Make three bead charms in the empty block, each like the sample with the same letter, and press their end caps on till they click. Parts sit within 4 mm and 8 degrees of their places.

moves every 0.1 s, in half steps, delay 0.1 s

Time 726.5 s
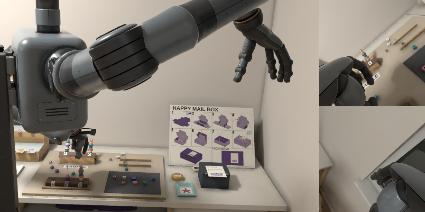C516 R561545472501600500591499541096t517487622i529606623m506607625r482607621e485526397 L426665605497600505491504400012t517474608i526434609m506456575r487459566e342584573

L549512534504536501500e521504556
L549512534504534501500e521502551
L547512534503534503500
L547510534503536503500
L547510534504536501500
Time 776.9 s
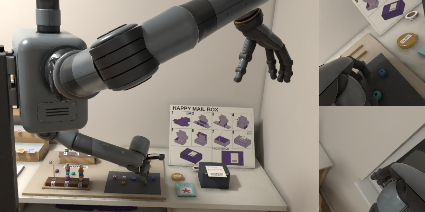C516 R561545472501600500591499541096t517487622i529606623m506607625r482607621e485526397 L489690603500600500499500400014t517475608i526433609m506456575r487460566e402620571

L499512497
L499524497t500497500i500503500
L499526497t500495500i500505500
L500522500
L500512500i500505500
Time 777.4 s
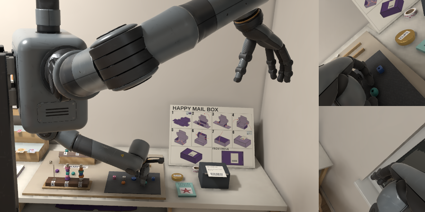C516 R561545472501600500591499541096t517487622i529606623m506607625r482607621e485526397 L489694603500600500499500400009t517471608i526436609m506456575r487460566e403620571

Li500505500
Lt500499500i500505500
Lt500498500i500505500
Lt500501499i500501499
Lt500498499i500502498m500500498r500500499
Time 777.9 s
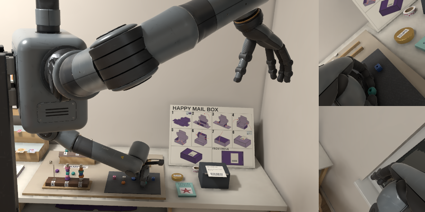C516 R561545472501600500591499541096t517487622i529606623m506607625r482607621e485526397 L489695603500600500499500400004t517469608i525442609m506456575r487460566e403620571

L498496499t501496498i500504497m500500497r500500497
L492472499
L479446498500498500500t501494498i500505498m500500497r500500497
L452436496500496500500m500500497r500500497
L424438492500492500500m500500497e422490491
